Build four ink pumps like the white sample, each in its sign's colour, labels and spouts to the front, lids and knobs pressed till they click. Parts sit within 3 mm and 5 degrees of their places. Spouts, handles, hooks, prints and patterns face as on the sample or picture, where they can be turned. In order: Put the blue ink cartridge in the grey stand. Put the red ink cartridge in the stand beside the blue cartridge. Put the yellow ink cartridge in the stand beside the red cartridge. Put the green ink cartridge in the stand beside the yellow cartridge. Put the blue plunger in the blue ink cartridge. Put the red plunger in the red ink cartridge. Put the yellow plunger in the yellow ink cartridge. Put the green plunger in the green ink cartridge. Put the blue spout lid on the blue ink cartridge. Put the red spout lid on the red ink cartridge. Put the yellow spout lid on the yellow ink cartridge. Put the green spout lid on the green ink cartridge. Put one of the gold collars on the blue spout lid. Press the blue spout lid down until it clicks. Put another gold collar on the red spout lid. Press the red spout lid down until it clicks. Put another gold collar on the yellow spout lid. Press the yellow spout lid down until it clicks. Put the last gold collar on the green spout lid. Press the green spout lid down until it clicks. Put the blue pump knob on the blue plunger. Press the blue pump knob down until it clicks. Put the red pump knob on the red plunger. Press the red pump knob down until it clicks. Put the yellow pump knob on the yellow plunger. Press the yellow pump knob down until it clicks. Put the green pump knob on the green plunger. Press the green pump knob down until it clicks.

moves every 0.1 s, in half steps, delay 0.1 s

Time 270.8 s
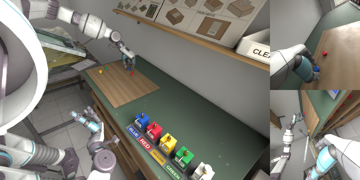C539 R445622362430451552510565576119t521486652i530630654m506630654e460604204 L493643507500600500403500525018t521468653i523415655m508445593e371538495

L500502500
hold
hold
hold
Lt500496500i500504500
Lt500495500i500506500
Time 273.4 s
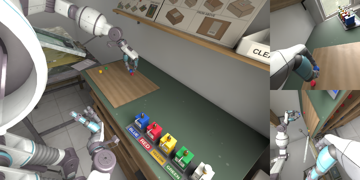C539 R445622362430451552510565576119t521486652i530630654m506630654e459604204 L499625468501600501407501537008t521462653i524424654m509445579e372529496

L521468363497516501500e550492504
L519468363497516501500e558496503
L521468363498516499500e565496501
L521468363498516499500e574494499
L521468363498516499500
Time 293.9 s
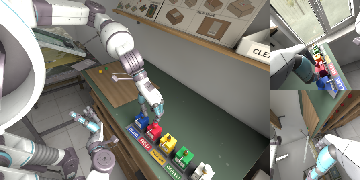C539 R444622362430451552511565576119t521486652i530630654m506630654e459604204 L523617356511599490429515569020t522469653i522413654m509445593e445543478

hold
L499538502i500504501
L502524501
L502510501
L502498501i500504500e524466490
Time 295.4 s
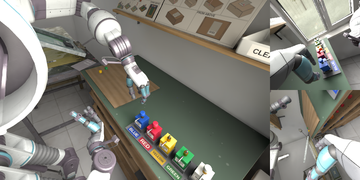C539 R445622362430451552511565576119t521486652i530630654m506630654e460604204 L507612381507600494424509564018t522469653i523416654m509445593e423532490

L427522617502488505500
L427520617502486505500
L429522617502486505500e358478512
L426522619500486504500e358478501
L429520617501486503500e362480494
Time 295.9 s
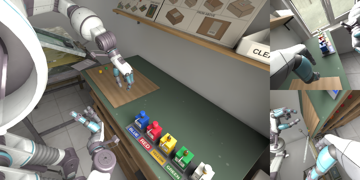C539 R445622362430451552511565576119t521486652i530630654m506630655e460604204 L487617414505600495416507554019t522469653i523416654m509445593e378527497

L427522617503484503500e363488485
L427522617503484503500e370490478
L428518619503484503500
L429522617500486504500
L429520617500486504500
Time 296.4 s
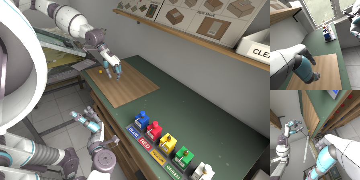C539 R445622362430451552511565576119t521486652i530630654m506630654e460604204 L470622440504600497410505543019t522469653i523416654m509445593e351525492

L429522617503486503500
L426522619503486503500
L427522617503488503500
L427524617503488503500
L430526614503488503500
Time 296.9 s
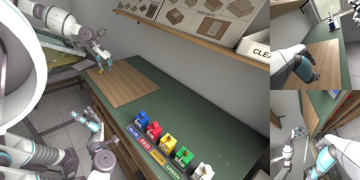C539 R445622362430451552511565576119t521486652i530630654m506630654e460604204 L452627470502600498406502533019t522469653i523416654m509445593e327526483

L436530605501490503500
L447530590502492501500
L458532569502494501500
L471530548
L485528526501498503500
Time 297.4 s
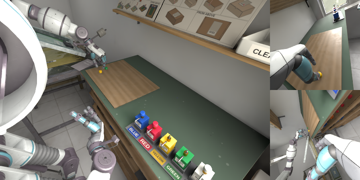C539 R445622362430451552511565576119t521486652i530630654m506630655e460604204 L438634492501600499403502526019t522469653i523416654m509445593e318526478

L493520510
L499510502
hold
hold
L503508497
L506516496
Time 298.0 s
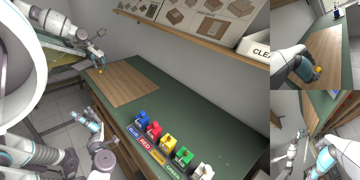C539 R445622362430451552510565576119t521486652i530630654m506630654e459604204 L437637494500600499403501525019t522469653i523416654m509445593e319526478

L504526495
L502530496502498501500
L501526498
L500516500
hold
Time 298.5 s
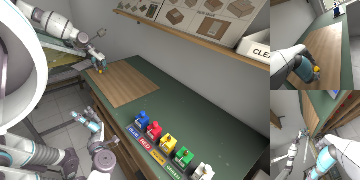C539 R445622362430451552510565576119t521486652i530630654m506630655e459604204 L438643494500600500403500524019t522469653i523416654m509445593e322527480

L500502500
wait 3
Lt500497500i500502500
Lt499496500i500503500
Li500503500
Lt500496500i501504500
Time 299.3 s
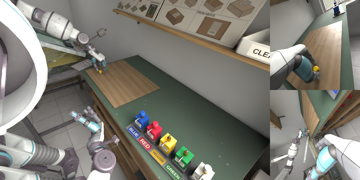C539 R445622362430451552510565576119t521486652i530630654m506630654e459604204 L438644494500600500403500524015t521466653i523418654m509445593e323527480

Lt500497500
Lt500497500i500504500
Lt500497500i500503500
Lt500501500i499499500
Lt501496499i501504499m500500499
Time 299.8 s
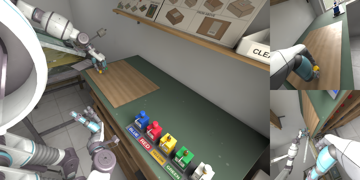C539 R445622362430451552510565576119t521486652i530630654m506630654e459604204 L438644494500600500403500524010t521463653i523421655m509445593e323527480

Lt501490497i502509497m500501496
Lt501487496i502513496
Lt501488497m500500496
L500494500t501488497m500500496
L500482500m500500496
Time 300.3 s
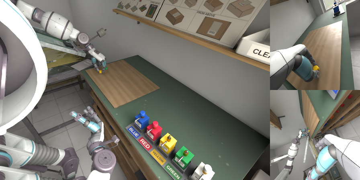C539 R445622362430451552510565576119t521486652i530630654m506630654e459604204 L438644494500600500403500524007t522462652i524423654m509446587e323527480

L506470492501502498500m500500496
L516462477m500500496
L533458449498504499500
L551458422499506502500m500500496
L564462399500508500500
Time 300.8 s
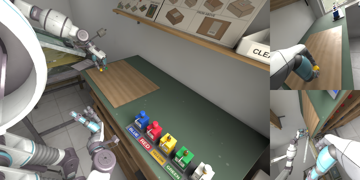C539 R445622362430451552510565576119t521486652i530630654m506630655e459604204 L442636487501600500404501526007t522461653i524423654m509446582e321526479

L574466388500508500500
L575470384498510499500m500499498
L576472382498510499500e572506535
L576474382498512499500e584502538
L579474381498512499500e598502539
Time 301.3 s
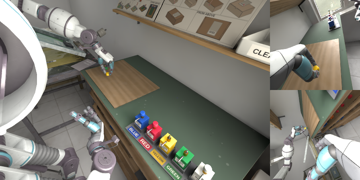C539 R445622362430451552510565576119t521486652i530630654m506630654e459604204 L462627456500600500406500535008t522461653i524423654m509445579e337527487

L577476380498512499500e604506537
L577476380498512499500e613508535
L576474382499512497500e620510529
L577474380499512497500
L576476382498514499500
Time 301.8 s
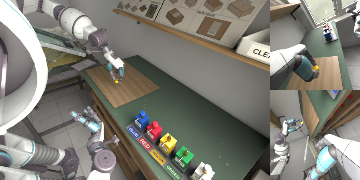C539 R445622362430451552510565576119t521486652i530630654m506630654e459604204 L479621429501600500410501543008t522461653i524423654m509445578e360528494

L576476382498514499500e647514508
L578474383501514498500
L577474380501512498500
L576474382499512497500e650516479
L576476382498512499500e651510471
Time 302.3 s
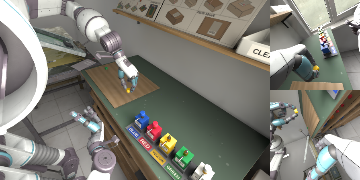C539 R445622362430451552510565576119t521486652i530630654m506630654e459604204 L499615400501600500415501553008t522461653i524423654m509445578e396532496

L576476382499512497500e650506459
L576476382499512497500e647506449
L576474382499512497500e640504442
L576476382500512500500e637502434
L576476382501512498500e631500425
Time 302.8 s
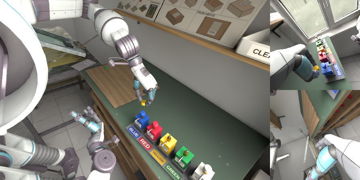C539 R445622362430451552510565576119t521486652i530630654m506630654e459604204 L518609370501600499422502562008t522461653i524423654m509445578e434534485

L576482382499510497500e624500418
L574492386499508497500e612506415
L571498393499508497500e599510416
L557516411499506497500e577520426
L543530435499504497500
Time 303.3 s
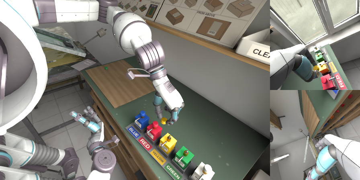C539 R445622362430451552510565576119t521486652i530630654m506630654e459604204 L537607339501600499427502569008t522461653i524423654m509445578e469535461

L526536463
L511532485499502497500
L502522496
hold
L499504502500500500500
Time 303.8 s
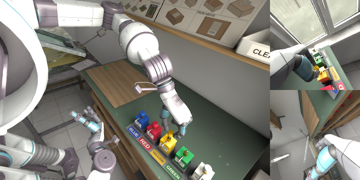C539 R445622362430451552510565576119t521486652i530630654m506630655e460604204 L541613334502600499428503570008t522461653i524423654m509445578e472540456

hold
hold
hold
L501504503
L503508503
L503512503502500501500
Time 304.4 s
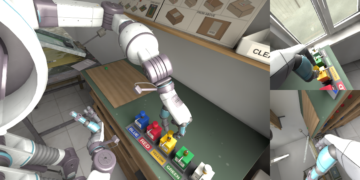C539 R445622362430451552510565576119t521486652i530630654m506630655e460604204 L541614335502600499428502570008t522461653i524423654m509445578e472540456

L501512503
L500510500
L500510500
L500510500
L500512500
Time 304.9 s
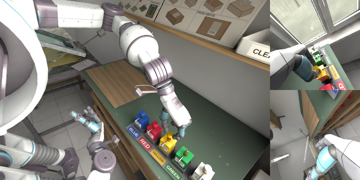C539 R445622362430451552510565576119t521486652i530630654m506630655e460604204 L541617335502600500428502570008t522461653i524423654m509445578e472541455

L500512500
L500510500
L500508500
hold
hold
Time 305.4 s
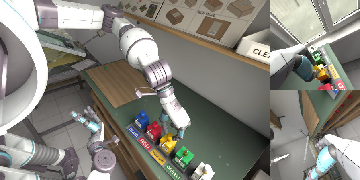C539 R445622362430451552510565576119t521486652i530630654m506630654e460604204 L541619335502600500428502570008t522461652i524423654m509445578e472543455

Lt500491498i501509498
Lt500497499i501503499
Lt500501500i500499500
hold
Lt500501500
L500500500t500501500i500499500
Lt500503500i499497500
Lt500504500i499497500
Lm500500502
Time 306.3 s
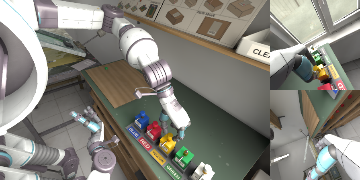C539 R445622362430451552510565576119t521486652i530630654m506630655e460604204 L541619335502600500428502570013t521465653i523419654m509445578e472543455

Li500498500m500501507
L500498500t501502500
L500490500i500498500m500500507
L497480501t500501501m500500504
L493472506497500497500e492482514
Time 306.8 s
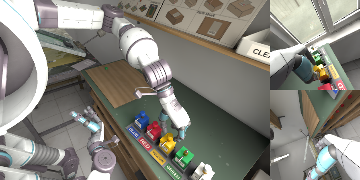C539 R445622362430451552510565576119t521486652i530630654m506630655e460604204 L541618335502600500428502570017t522468653i523416654m509446586e472543455

L487472514495500496500m499500503
L480482526493500495500
L476496531492500494500m500500503
L480508526493500495500m500500503
L489512515
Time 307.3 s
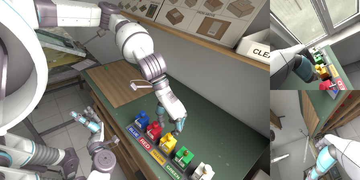C539 R445622362430451552511565576119t521486652i530630654m506630655e460604204 L537614340506600495429508569018t521468654i523415654m509446590e464543463

L497508503498500499500m500500502
hold
hold
hold
hold
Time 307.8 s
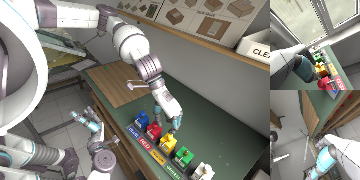C539 R445622362430451552510565576119t521486652i530630654m506630655e460604204 L536615341507600494429510569018t521468654i523415654m509446593e463544464

L502504501
L502506501
L502510501
L499512502
L498518504
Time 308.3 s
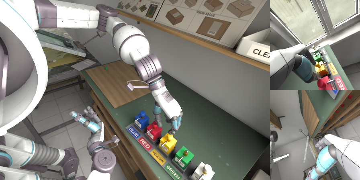C539 R445622362430451552510565576119t521486652i530630654m506630655e460604204 L537616341507600494429510569018t521468654i523415654m509446593e463545464

L496526505
L496536505i500500501
L496544505503500503500
L498544506i500501501
Le508504491
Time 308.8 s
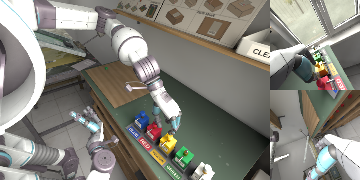C539 R444622362430451552511565576119t521486652i530630654m506630654e459604204 L536617341509599491429513569018t521468654i522414654m509446593e461548465

Li500502501
hold
hold
L499530502
L500516500i500503501
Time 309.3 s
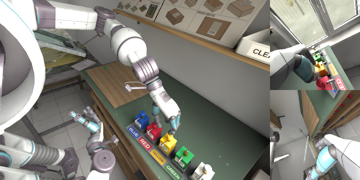C539 R444622362430451552511565576119t521486652i530630654m506630655e459604204 L536617341511599490429515569018t521468654i522414654m509446593e460548465

L501502498
L500490500
L500478500
L496468505
L486460522503498503500i500499500
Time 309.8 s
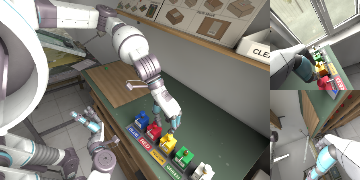C539 R445622362430451552510565576119t521486652i530630654m506630655e460604204 L536615341507599493429510569017t521468654i523417656m509446593e462545465

L474458546501496503500i500499499e467458536
L460466579501494503500e436460560
L445480605501492503500e406468573
L434496620501492503500i500499500e384478579
L433502623499492502500e375480575
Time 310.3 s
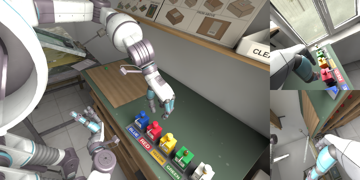C539 R445622362430451552511565576119t521486652i530630654m506630654e460604204 L527606358506600495425508566017t521468654i523416655m509446593e445535479

L433514623499490502500e367488568
L434516624501488503500e365486558
L434516624501488503500e362482548
L433518623502490505500e364480540
L433520623500490504500e364482529
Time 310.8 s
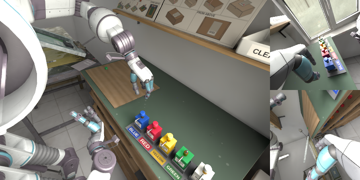C539 R445622362430451552511565576119t521486652i530630654m506630654e460604204 L512608386506600495420508560017t521468654i523416655m509446593e417532492

L434518624501488503500e363480520
L435518622501486503500e365484512
L435516622503488503500e368484505
L434518624502488505500e373482498
L434518624501488503500e374488490
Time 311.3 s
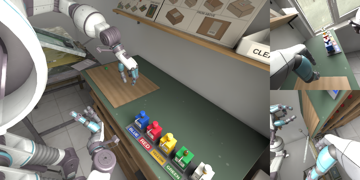C539 R445622362430451552511565576119t521486652i530630654m506630655e460604204 L495613417505600496414506551017t521468654i523416655m509446593e382528497

L433520622501486503500e381492484
L434518624503486503500e389494479
L435516622503488503500e397494476
L434516624501488503500e405496473
L435520622501488503500
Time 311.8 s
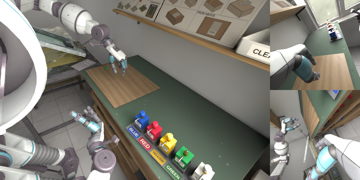C539 R445622362430451552511565576119t521486652i530630654m506630655e460604204 L478617448503600498409504542017t521468654i523416655m509446593e352526493

L434518624501488503500
L434520624503488503500
L434520624503490503500
L433524622503490503500
L437528619501490503500
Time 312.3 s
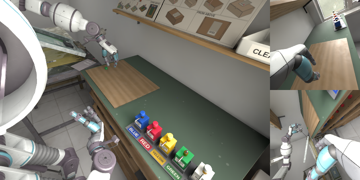C539 R445622362430451552511565576119t521486652i530630654m506630654e460604204 L460622482502600499405502532017t521468654i523416655m509446593e331526485

L441536610501492503500
L448544597502494501500
L462548575502494501500
L474550550
L487540525502496501500
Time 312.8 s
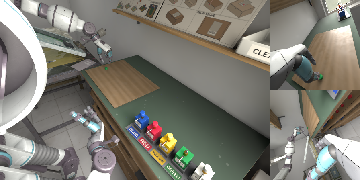C539 R445622362430451552511565576119t521486652i530630654m506630655e460604204 L448631505501600499404501526017t521468654i523416655m509446593e328526483

L494530508
L500514500
hold
L500500500
hold
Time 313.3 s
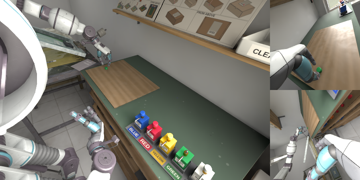C539 R445622362430451552510565576119t521486652i530630654m506630654e459604204 L446637508501600500403501525017t521468654i523416655m509446593e330528484

hold
L503508499
L506516496e514498508
L504528495501502503500
L504530500
L501528498
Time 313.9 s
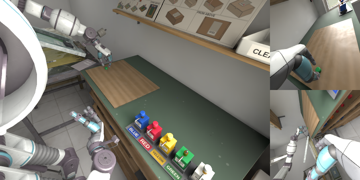C539 R445622362430451552510565576119t521486652i530630654m506630655e459604204 L447642508500600500403500525017t521468654i523416655m509446593e333528486

L500518500
hold
hold
hold
hold
Lt500497500i500501500
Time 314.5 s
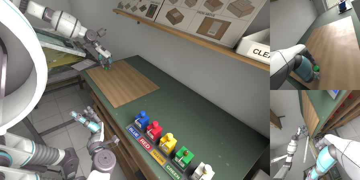C539 R445622362430451552510565576119t521486652i530630654m506630655e460604204 L447644508500600500403500525017t521468654i523416655m509446593e334528486

Lt500494500i500504500
hold
Lt500494500i500505500
Lt500495500i501505500
Lt500495500i501505500
Lt500497499i500503499
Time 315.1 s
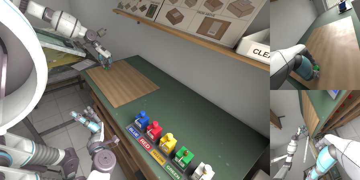C539 R445622362430451552510565576119t521486652i530630654m506630655e460604204 L447644508500600500403500525008t521461654i523420655m509446593e334528486

Lt501491497i501508497m500500497
Lt501486495i502513496m500501496
hold
L500498500t501486496i502513496m500500496
L500488500m500500496
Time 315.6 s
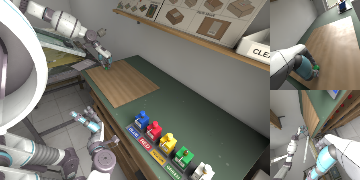C539 R445622362430451552510565576119t521486652i530630654m506630654e460604204 L447644508500600500403500525005t521459653i524421655m509446589e334528486

L502476496t502487496i502514496m500500496
L510466482m500500496
L522460464500502500500
L541460435500504500500m500500496
L553462410498506499500
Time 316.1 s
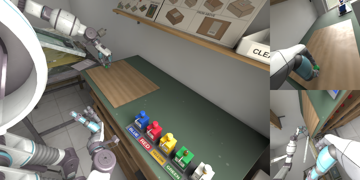C539 R445622362430451552510565576119t521486652i530630654m506630654e459604204 L449638504500600500403500526006t521460653i523421654m509446584e332527485

L564468390498508499500m500500497
L567470383500508500500e539498516
L569474377500508500500m500499498e550496521
L571474378498508499500e562496524
L569478377498510499500e570498525
